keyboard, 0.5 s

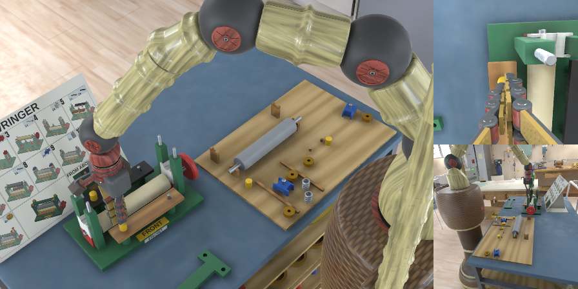R -271 1138 885, 0 100 0, -66 0 75, 0. Base. Camera 2110, -3 71 70, 100 4 0

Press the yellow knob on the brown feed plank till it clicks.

> d1 f14 s1
